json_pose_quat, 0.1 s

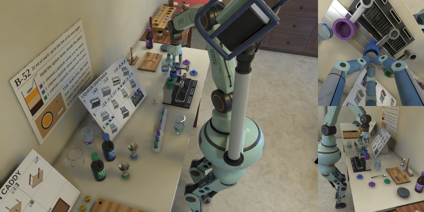R 310 -319 196, 0 1 -100, -26 97 1, 6, tips 0 -10 146, 9 5 146, -11 6 146. Base. Camera 42 982 1094, 20 -71 -68, -96 -27 0
{"arm": {"position": [0.310, -0.319, 0.196], "rotation": [0.001, -0.129, 0.992, 0.005], "gripper": 0.006, "thumb": [0.000, -0.010, 0.146], "index": [0.009, 0.005, 0.146], "middle": [-0.011, 0.006, 0.146]}, "base": [0.000, 0.000, 0.000]}

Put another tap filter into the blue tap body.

{"arm": {"position": [0.310, -0.318, 0.192], "rotation": [0.010, -0.129, 0.992, 0.006], "gripper": 0.000, "thumb": [0.000, 0.002, 0.139], "index": [-0.006, -0.003, 0.137], "middle": [0.006, -0.003, 0.136]}}
